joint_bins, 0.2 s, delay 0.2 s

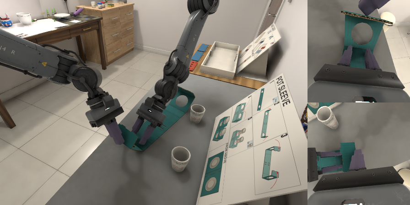R joints -1 43 -88 100 52 -43 -132, 223 -204 85, 57 -2 -82, -2 -100 1, 0. L joints 28 12 -106 63 -5 1 -152, 222 -116 21, -1 -73 -69, -100 1 0, 40. Torso joints 648. Base. Camera 523 -430 513, -48 64 -60, 77 63 5

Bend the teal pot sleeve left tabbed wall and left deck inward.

128 121 127 128 136 124 119 0 128 127 128 127 128 128 128 109 128 128 128 128
